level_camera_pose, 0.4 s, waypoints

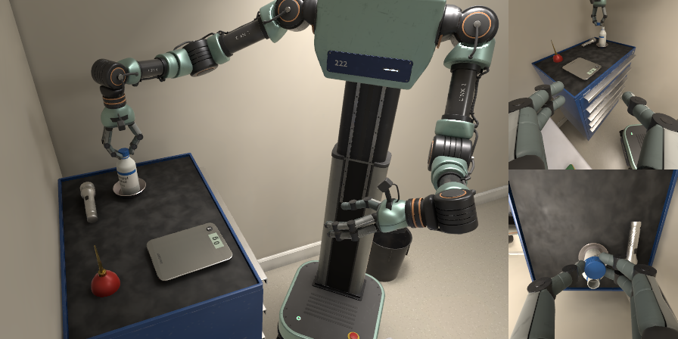R -375 626 1039, 1 100 -2, -90 0 -44, 19, tips 0 -18 144, 12 17 145, -12 19 146. L 196 595 710, -82 40 40, 46 8 88, 85, tips 0 52 145, 12 -50 146, -12 -50 146. Camera 808, 0 55 83, 100 -1 0
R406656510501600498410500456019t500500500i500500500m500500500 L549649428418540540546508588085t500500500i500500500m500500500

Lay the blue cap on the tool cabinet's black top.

R410681493501600499400501504003t500521490i500483493m500481493 L549649427418540540546508588085t500501500
